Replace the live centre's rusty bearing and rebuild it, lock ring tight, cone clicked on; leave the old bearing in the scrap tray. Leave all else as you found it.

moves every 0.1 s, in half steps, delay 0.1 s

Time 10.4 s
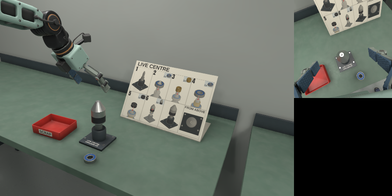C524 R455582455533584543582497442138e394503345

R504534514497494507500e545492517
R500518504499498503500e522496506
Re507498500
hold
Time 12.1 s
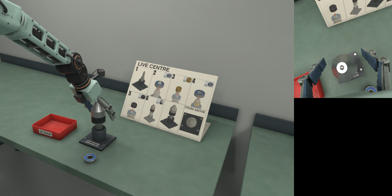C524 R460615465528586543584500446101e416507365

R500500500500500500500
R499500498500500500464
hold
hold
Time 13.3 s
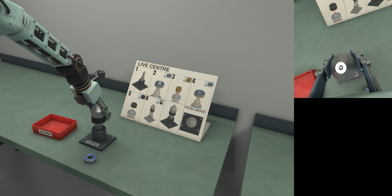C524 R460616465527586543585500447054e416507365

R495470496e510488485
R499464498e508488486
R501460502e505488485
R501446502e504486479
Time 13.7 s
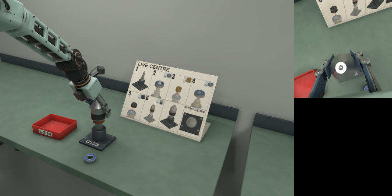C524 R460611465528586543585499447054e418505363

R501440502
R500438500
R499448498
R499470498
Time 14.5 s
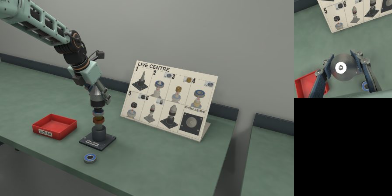C524 R460597465528586543585500447054e419502358

R522488463500508500500
R536494439499510503500
R547506423499514503500
R554514414498516501500
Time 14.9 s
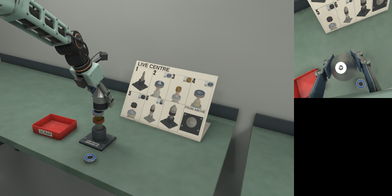C524 R466597456530586542581500441054e420499353

R551516414497514499500e504484463
R549524418497514499500
R546538424498514501500
R539558440498512501500
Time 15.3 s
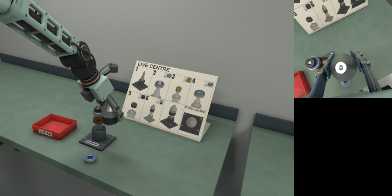C524 R477603438534586538574500433054e422495344

R527578456498508501500
R512590477
R505592488499502498500
R500586496
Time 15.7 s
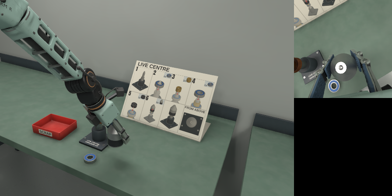C524 R483621430536586536571500429054e423498350

R496576498
R497556499499500503500
R497536499
R499524498
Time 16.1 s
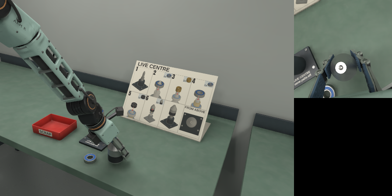C524 R483636430536586536570500429054e423505363

R499516498
R499508498
hold
hold
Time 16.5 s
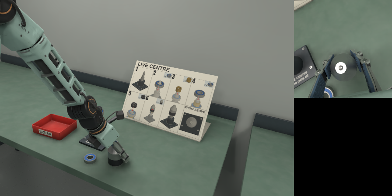C524 R483639430536586536570500429054e424507366

R500498500
hold
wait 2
R499496498
hold
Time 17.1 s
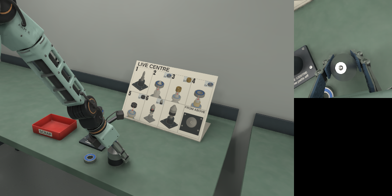C524 R483639430536586536570500429054e424507366

hold
R500496500
R500500500500500500517
hold
hold
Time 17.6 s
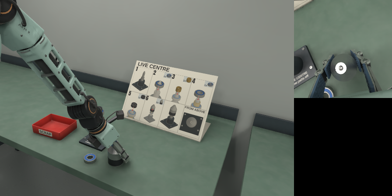C524 R483638430536586536570500429058e424507366

hold
R500496500
R500474500
R499446498
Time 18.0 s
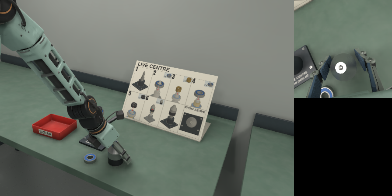C524 R483638430536586536570500429073e424507366

R499420498500502500500
R498404501503510505500
R493404509512534516500
R490416515519560528500
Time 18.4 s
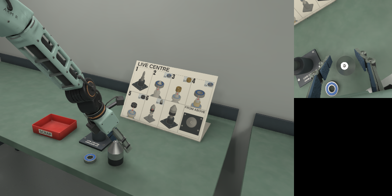C524 R482622430536586536568502427073e424499354

R486438520523574535500e480494482
R484456521524582537476
R483470519524584537500
R484476521523582535500
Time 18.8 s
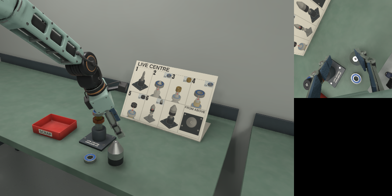C524 R480608433532589532520527406072e420497348

R486482520520582534500
R486484520520584534500e471518526
R483486519519586533500
R483486519518586531500
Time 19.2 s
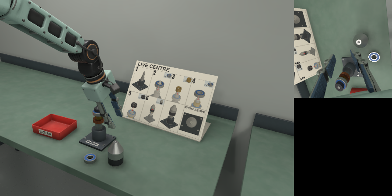C524 R476603437527592528453538420049e415499352

R485490518516586530500
R486492520516588530500
R486492520515588529500e469532537
R483492519514588527500
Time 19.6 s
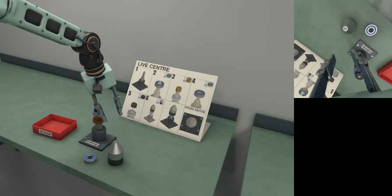C524 R473601441522595523408528472049e409504358

R483494519513588525500
R485496518512590523500
R485496518510590524500e480538537
R485496518509590523500e483540538
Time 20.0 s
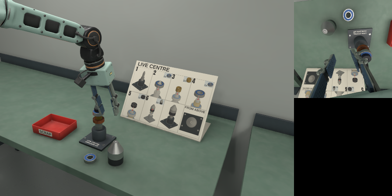C524 R470599446518597519408509538049e403512366

R486498520508590521500e489540537
R485498518508592521500e493538535
R485496518507592519500e494538534
R485494518504592519500e499536533
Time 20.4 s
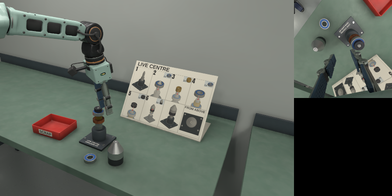C524 R466598450513598514453494588049e400520374

R484496521503590517500e505536532
R484496521502592515500e506534529
R485496518501592513500e509534527
R485496518500592512500e513530525
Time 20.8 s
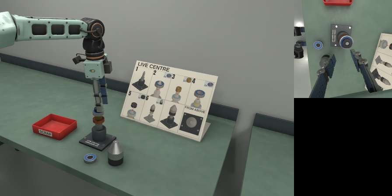C524 R463597454508599508522490597049e401529381

R485498518500594512500e515530526
R486496520499592510500e517528525
R487496517498584508500e520524523
R488498514497574507500e521520520
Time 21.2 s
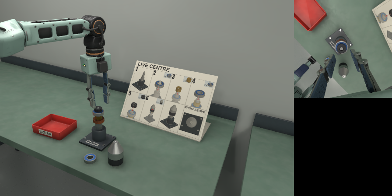C524 R460596458503600503580495560049e404535387

R490504511498556504500e514518515
R495508508499534503500
R498508504499516503500
hold
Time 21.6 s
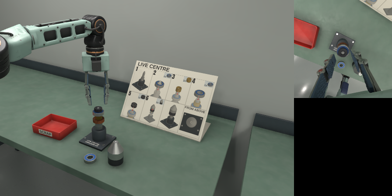C524 R458597461501600500598499522049e407539390

hold
R500502500502498499496
R500514500
R501526497
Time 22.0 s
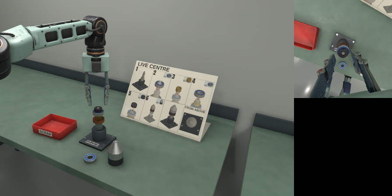C524 R458597461500600500598500520048e407539390

R502530499
R500524500500500500475
R500514500
R500506500
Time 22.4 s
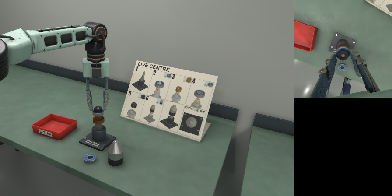C524 R458603461500600500598500520039e405541390

hold
hold
R499504498500488500500
R499504498500472500500
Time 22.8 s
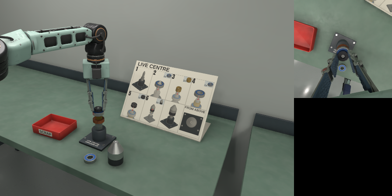C524 R458603461500600501598500520031e405541390

R500504500498438501500e501498497
R498504501497406499500
R498504501497392499500
R498504501498388501500e510482494
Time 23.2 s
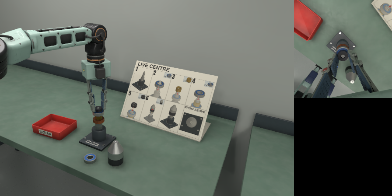C524 R458603461501600501580499559030e405540390

R498504501497386502500
R497504499497386502500
R497502499497388502500e512482493
R499502498497388502500
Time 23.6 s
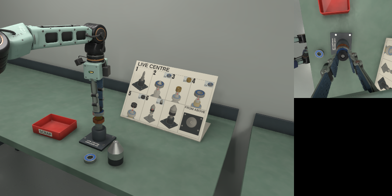C524 R458603461501600501510499599030e408535388

R499502498497388502500e515484494
R499502498497390502500
R499502498496388500500
R499502498497390499500e513486495
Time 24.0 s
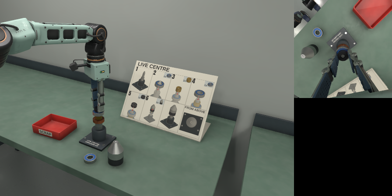C524 R458603461500600501433500574030e410531386

R499502498497390499500
R501502497497390499500
R501502497497388499500e518486494
R501502497497390499500
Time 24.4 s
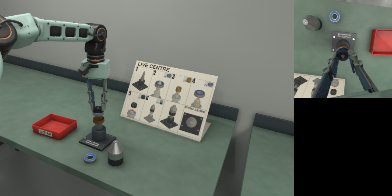C524 R458603461500600501400500500030e414527384

R501502497497390499500
R501502497497390499500e519488496
R503502498497390499500
R503504498497390499500
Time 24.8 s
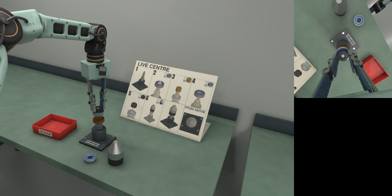C524 R457603461500600501433501426030e418524382

R503504498497390499500e521490497
R503504498496390500500
R504504500496390500500
R504504500498390501500e521492497
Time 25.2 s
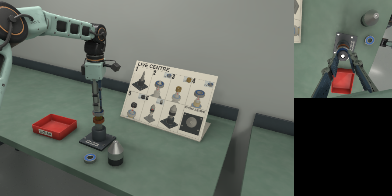C524 R457603461501600501510501400030e422521381

R504504500498390501500
R503504501497398499500
R503504501499436498500
R503504501500476500500
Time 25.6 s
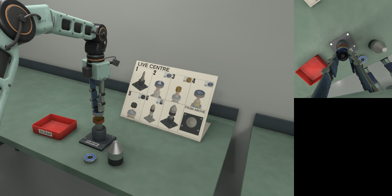C524 R457603461500600500579500438030e427519379

hold
hold
R500500500500500500500
hold
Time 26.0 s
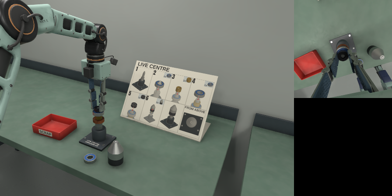C524 R457603460500600500585500447030e428518379

hold
hold
R503502501500508500511
R503502501500520500500
R501502502500556500500
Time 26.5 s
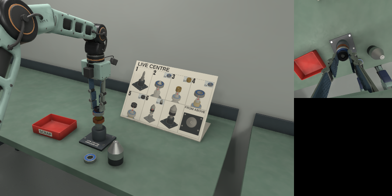C524 R457603460500600500584500446034e428518379

R500500500500592500500
R500500500502606499500e476510507
R500500500502610499500
R497500499502612499500
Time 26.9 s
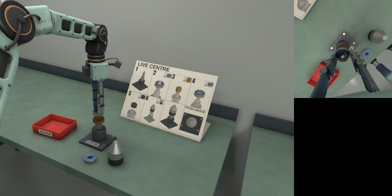C524 R458603461500600500540500408041e425520380

R500498500500612500500e477512509
R500498500500610500500
R498500501502610499500
R500500500502610499500e478514506
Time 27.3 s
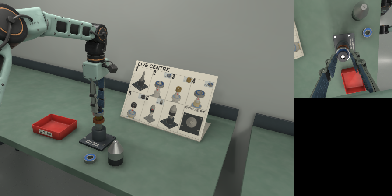C524 R458603461500600500459500409041e420522382

R500500500502610499500
R500502500500610500500
R499500498501610502500e482518509
R500500500503608501500
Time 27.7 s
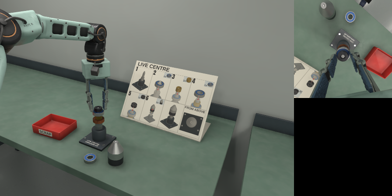C524 R457603461501600500405501470041e416525383

R498500501502610499500
R500500500500610500500e483520510
R500500500500610500500
R500500500502610499500
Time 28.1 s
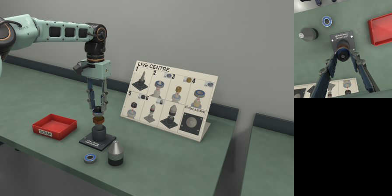C524 R458603461500600500413500550041e412529385

R502500499502612499500e485518506
R499500498500610500500
R498500501502608499500e486520508
R500500500502610499500
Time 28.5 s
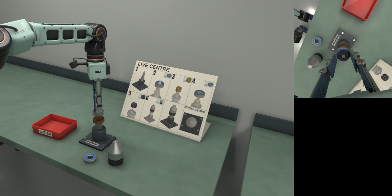C524 R458603460500600500478500598041e409533387

R500500500503610501500e489520509
R500500500503610501500
R498500501502610499500
R499500498500612500500e492520510
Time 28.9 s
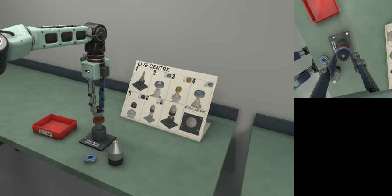C524 R458603461500600501557499582041e406537389

R500500500500604500478
R500500500500568500500
R500500500500530500500
R499500498500500500500
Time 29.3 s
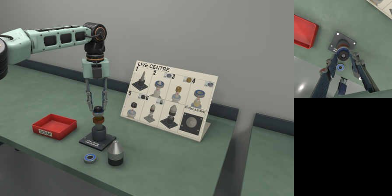C524 R458603461501600500597500525034e405540390

R497500499500474500500
R497500499500438500500e502492496
R497500499498406501500
R497500499498390501500e508484493
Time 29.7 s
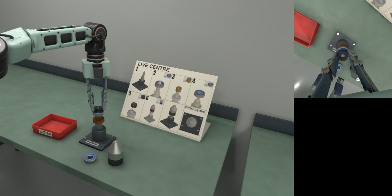C524 R458603461501600500590499543031e405540390

R497500499498386501500
R497500499497386502500
R496500498497388502500e513482495
R496500498497388502500
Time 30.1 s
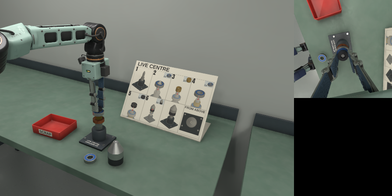C524 R458603461501600501530499595031e407535388

R496500498497386502500
R496500498497388502500e516484495
R498500497496388500500
R498500497496386500500
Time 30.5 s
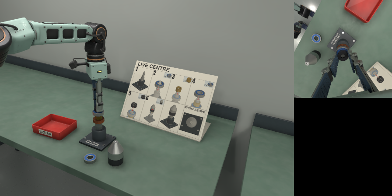C524 R458603461501600501450499587031e410531386

R498500497496386500500e518486494
R498500497496388500500
R498500497497388499500
R498500497497386499500e516484493
